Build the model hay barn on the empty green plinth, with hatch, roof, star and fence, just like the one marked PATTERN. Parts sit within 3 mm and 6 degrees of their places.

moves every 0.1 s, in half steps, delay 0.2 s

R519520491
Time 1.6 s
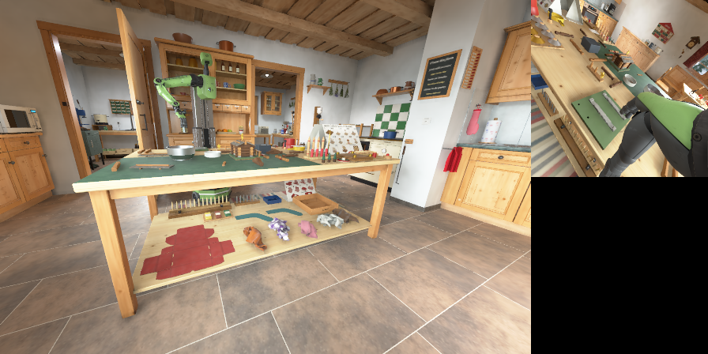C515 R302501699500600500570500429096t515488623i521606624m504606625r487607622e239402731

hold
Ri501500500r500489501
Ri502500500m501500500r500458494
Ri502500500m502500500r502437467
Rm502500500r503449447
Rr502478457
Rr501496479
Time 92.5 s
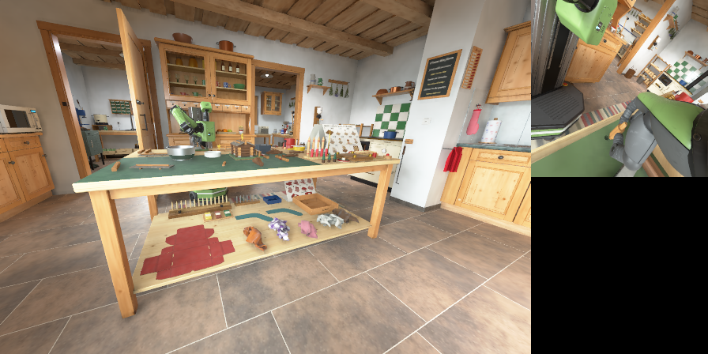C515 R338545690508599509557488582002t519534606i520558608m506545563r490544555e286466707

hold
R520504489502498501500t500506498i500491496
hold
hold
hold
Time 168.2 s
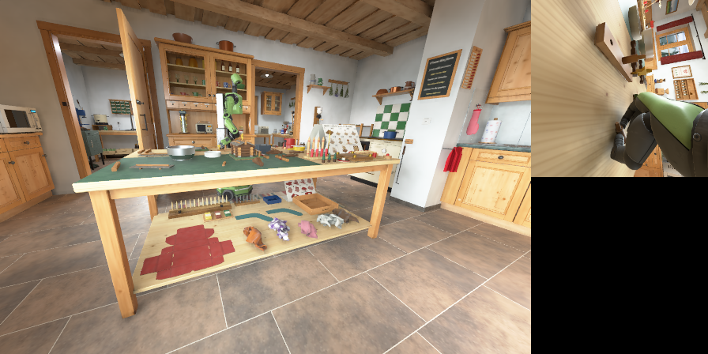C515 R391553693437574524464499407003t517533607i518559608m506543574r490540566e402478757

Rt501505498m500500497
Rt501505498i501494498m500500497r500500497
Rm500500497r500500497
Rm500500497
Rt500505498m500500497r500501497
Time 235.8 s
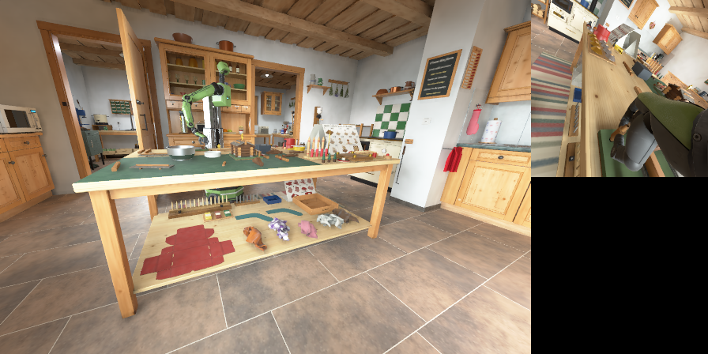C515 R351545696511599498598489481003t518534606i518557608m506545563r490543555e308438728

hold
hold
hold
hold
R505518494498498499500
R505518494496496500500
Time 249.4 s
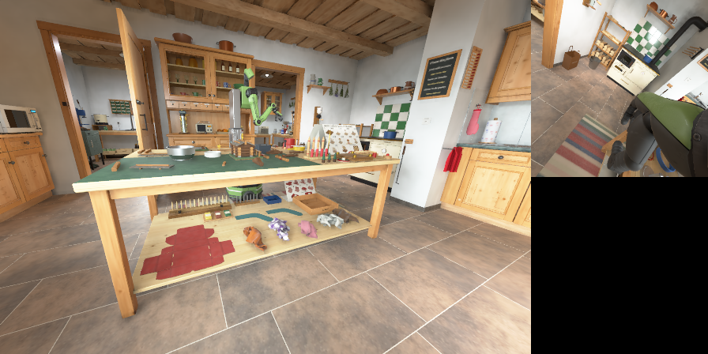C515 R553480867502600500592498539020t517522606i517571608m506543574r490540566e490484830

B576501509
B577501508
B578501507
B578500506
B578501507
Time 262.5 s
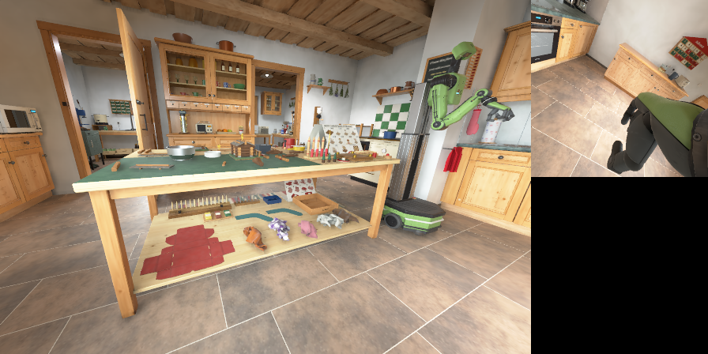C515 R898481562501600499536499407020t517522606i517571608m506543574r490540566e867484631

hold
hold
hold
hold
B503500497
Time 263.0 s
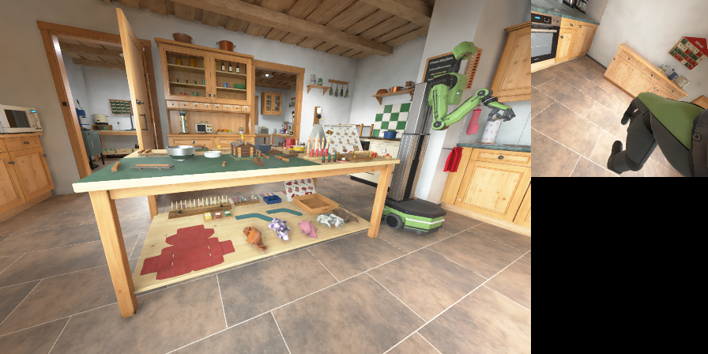C515 R897481562501600498536498407020t517522606i517571608m506543574r490540566e867484632

B507500493
B513500488
B518500483
B524500477
B529499472
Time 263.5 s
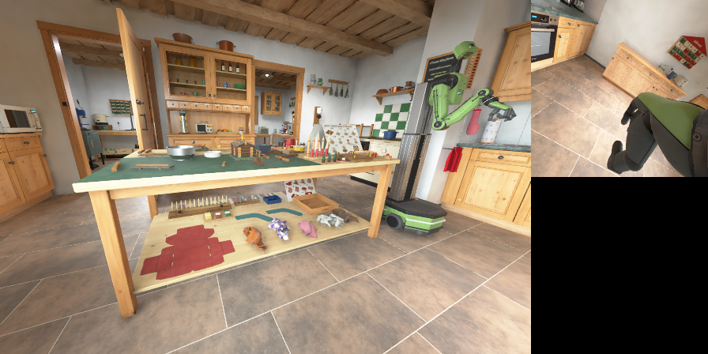C515 R896480560501600498534498406020t517522606i517571608m506543574r490540566e867484629

B534499467
R498500499 B539499463
B544498459
B548498454
B552498452
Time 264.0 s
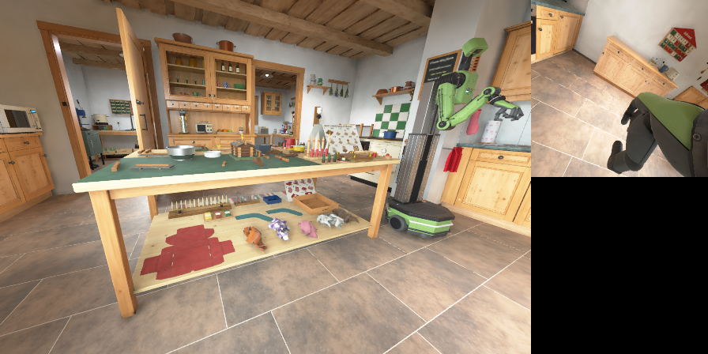C515 R889480545500600498524498403020t517522606i517571608m506543574r490540566e867484617

B556497448
B560497443
B563496441
B566496439
B569496436
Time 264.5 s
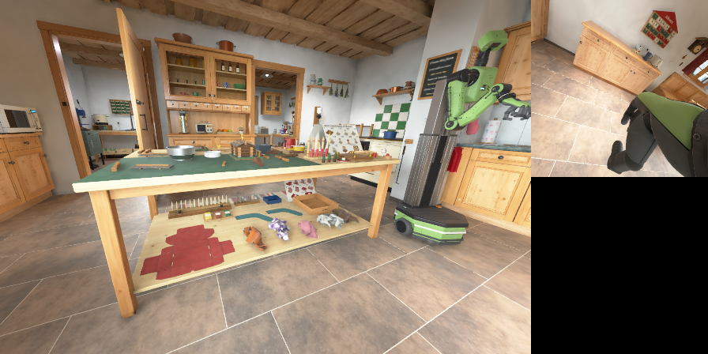C515 R870480519500600498504498400020t517522606i517571608m506543574r490540566e862484592

B571496435
B573495431
B575495430
B577495429
B577495429
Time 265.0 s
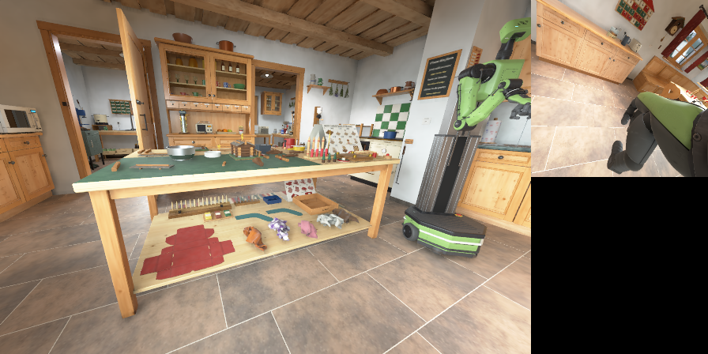C515 R844481496499600498482498402020t517522606i517571608m506543574r490540566e854484571

B577494427
B578494428
B578494429
B576495431
B575495431
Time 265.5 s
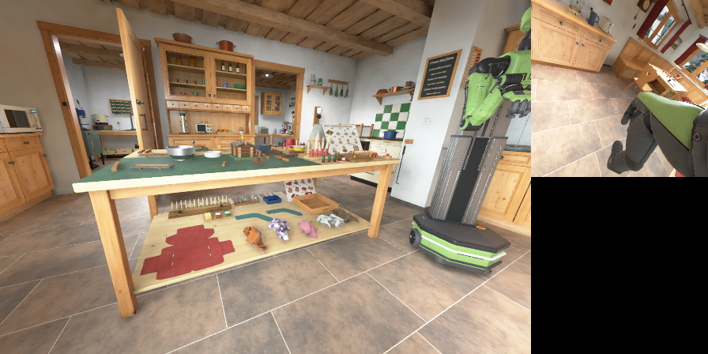C515 R803480475499600499454498411020t517522606i517571608m506543574r490540566e832484542

B574495431
B572495432
B570495435
B567495439
B564496441
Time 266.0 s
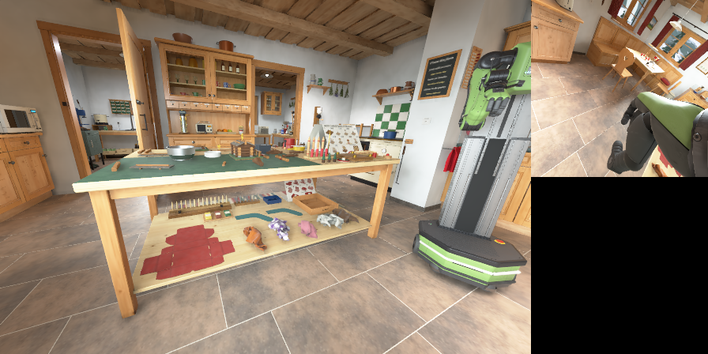C515 R767481467499600499435498424020t517522606i517571608m506543574r490540566e813484527

B561496445
B558496447
B554497451
B550497456
B545497460
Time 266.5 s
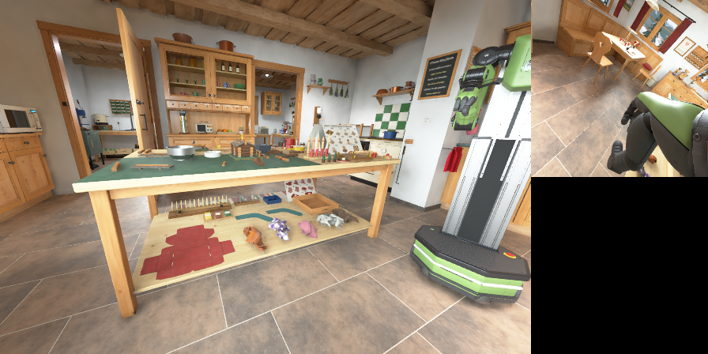C515 R729481468499600499419498442020t517522606i517571608m506543574r490540566e786484515

B541498465
B536498471
B531499475
B526499480
B520499486
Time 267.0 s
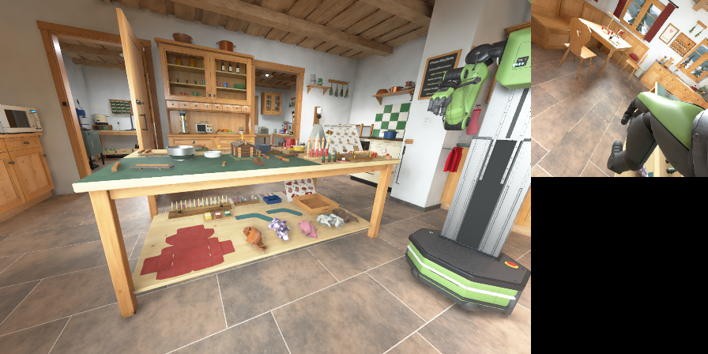C515 R707481473499600499411498454020t517522606i517571608m506543574r490540566e771484511

R503500499 B515499489
B510499493
hold
hold
R502498501
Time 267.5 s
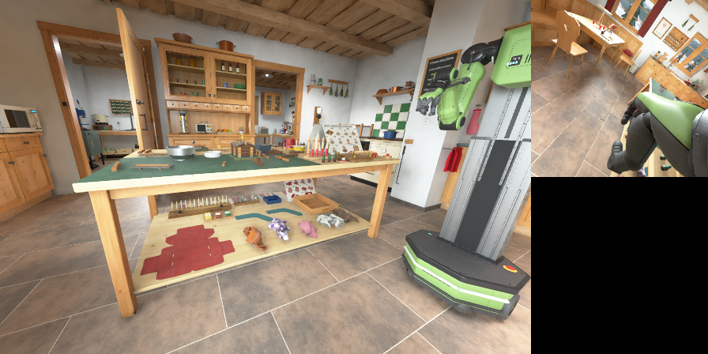C515 R698481475499600499409498458020t517522606i517571608m506543574r490540566e766484510

hold
hold
hold
hold
hold
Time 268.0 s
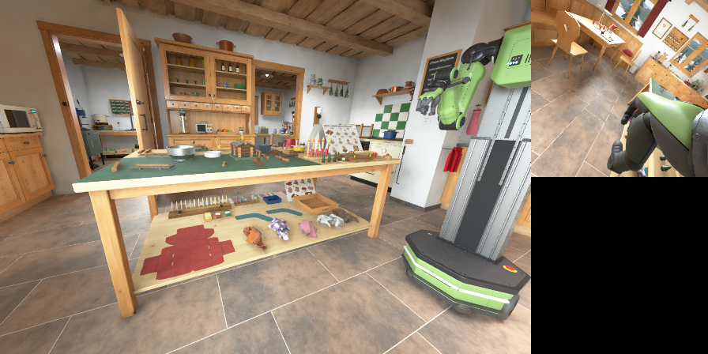C515 R698481474499600499409498458020t517522606i517571608m506543574r490540566e766484510

B500500500
B502500500
B505500500
B509500500
B514500500
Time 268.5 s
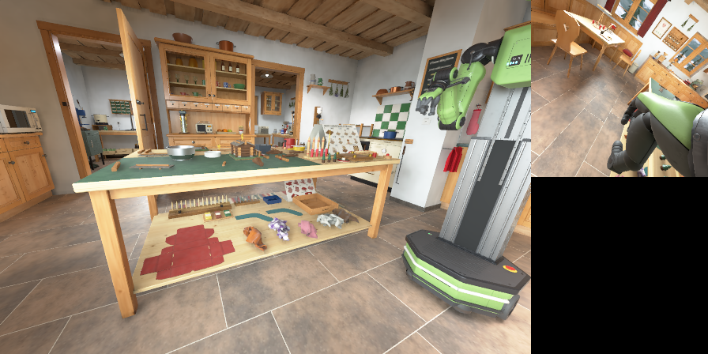C515 R698481475498600499409498458020t517522606i517571608m506543574r490540566e766484510

B519500500
B523500501
B527500501
B531500501
B535501501
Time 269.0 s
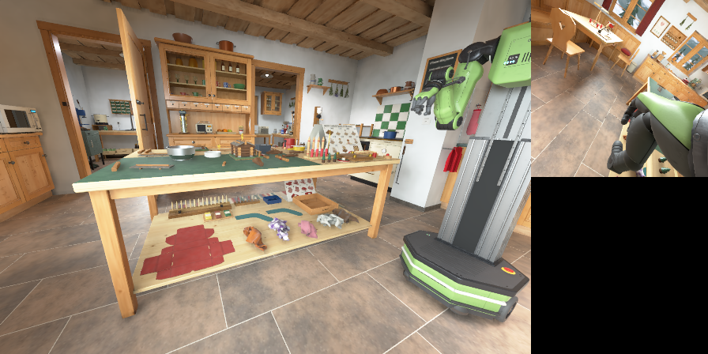C515 R691480474498600499408498460020t517522606i517571608m506543574r490540566e759484507

B539501500
B542501498
B546501496
B550501495
B554501493
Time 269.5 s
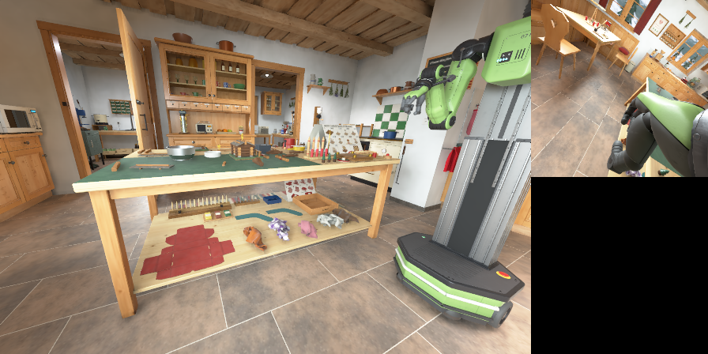C515 R671481468498600499408498462020t517522606i517571608m506543574r490540566e737484499

B557501491
B560501490
B562500488
B565500487
B568500487
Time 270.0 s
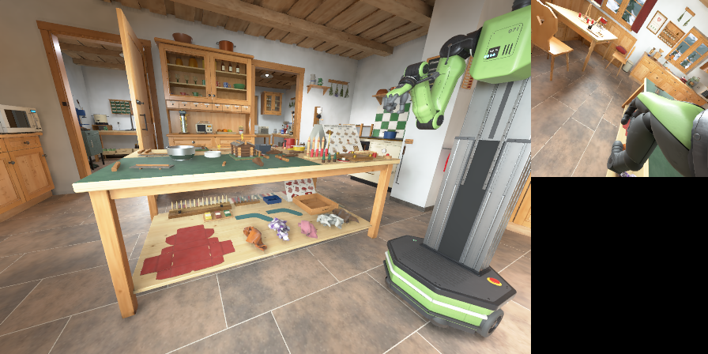C515 R647481460498600499407498464020t517522606i517571608m506543574r490540566e716484491

B570500488
B571500486
B573500486
B575499485
B576499485
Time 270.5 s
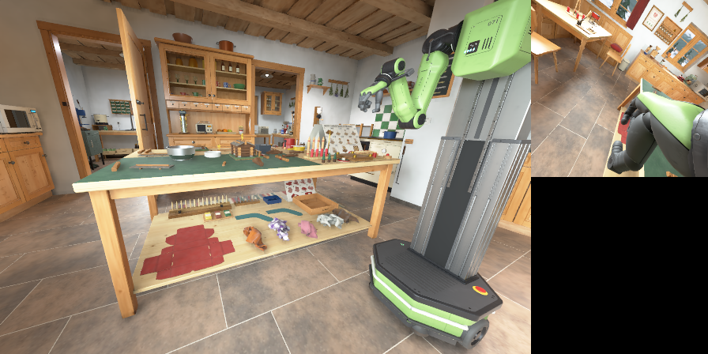C515 R610481452498600499405498468020t517522606i517571608m506543574r490540566e677484479

B578499487
B578500488
B578499486
B578499485
B579499486
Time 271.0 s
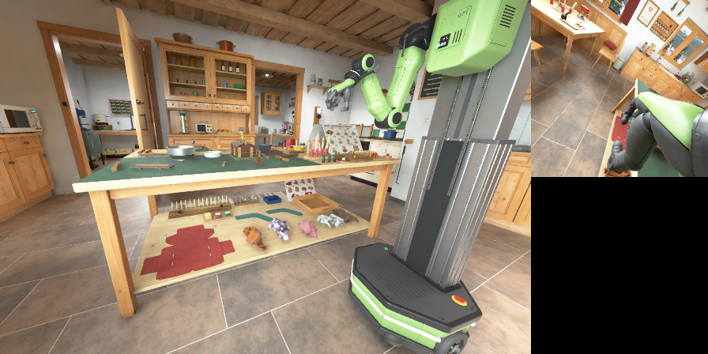C515 R571481446498600500404498473020t517522606i517571608m506543574r490540566e640484469

B579499488
B579499486
B577499487
B576499487
B575499487
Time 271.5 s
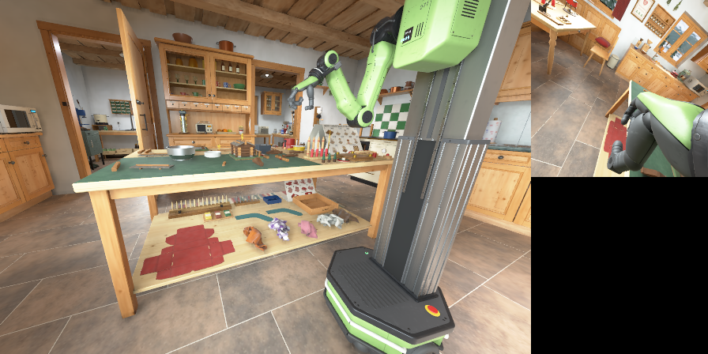C515 R532481442498600500402498478020t517522606i517571608m506543574r490540566e601484462

B574499488
B572499488
B570499489
B569499489
B566500490
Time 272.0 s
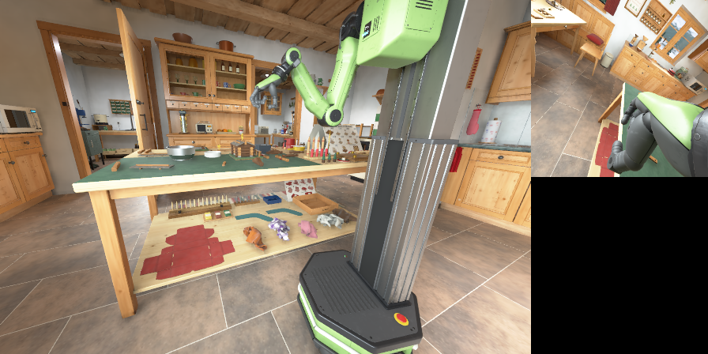C515 R495481440498600500402498483020t517522606i517571608m506543574r490540566e565484456

B563500490
B560499489
B557499488
B554499491
B550500493
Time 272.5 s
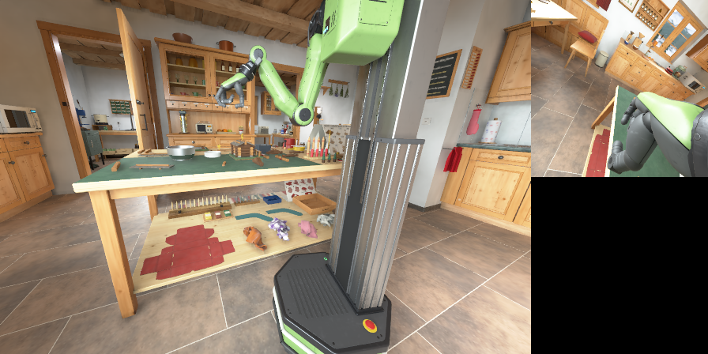C515 R465481439498600500401498486020t517522606i517571608m506543574r490540566e540484453

B547500493
B544500492
B540500492
B536500493
B532500494
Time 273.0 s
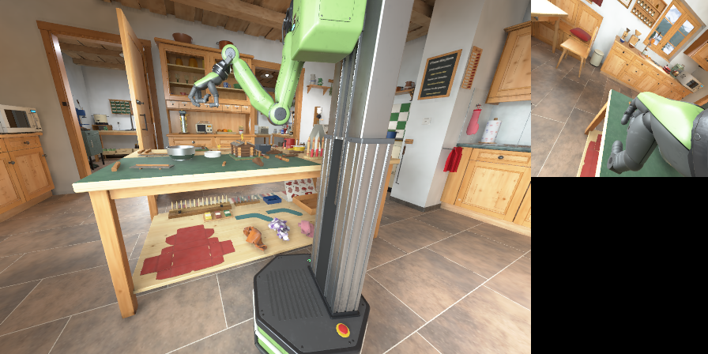C515 R438481439498600500401498489020t517522606i517571608m506543574r490540566e511484451

B528500495
B523500496
B519500497
B515500497
B510500498
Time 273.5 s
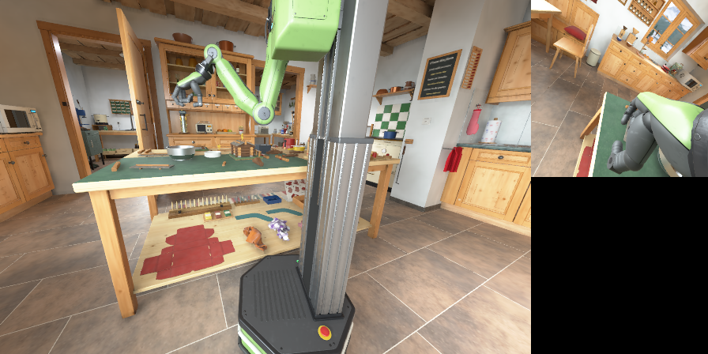C515 R424481439499600500400499491020t517522606i517571608m506543574r490540566e498484450

B506500499
hold
hold
hold
B500500502
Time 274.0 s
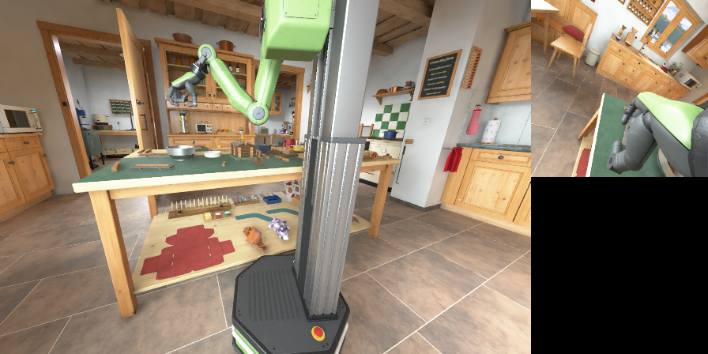C515 R420481440498600500400498492020t517522606i517571608m506543574r490540566e495484450

B500500512
B500500529
R499500497 B500500546
B500500559
B500500567
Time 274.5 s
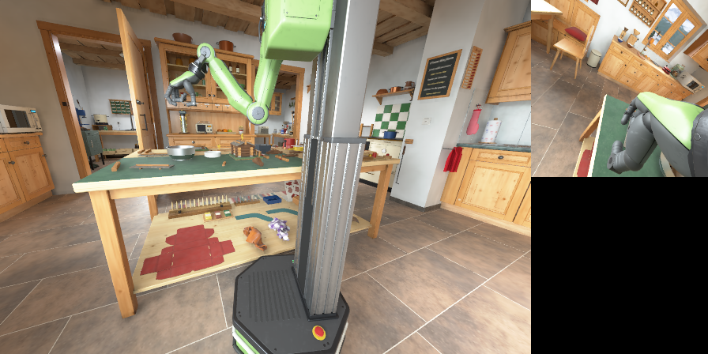C515 R419481434498600500401498486020t517522606i517571608m506543574r490540566e493484447

B500500571
B500500570
R501500498 B500500564
B500500553
B500500539
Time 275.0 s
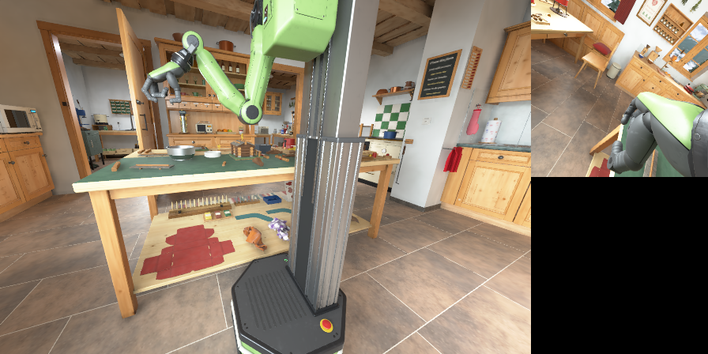C515 R416481408499600499406498465020t517522606i517571608m506543574r490540566e486484438

B500500523
R501500503
hold
hold
R500498500
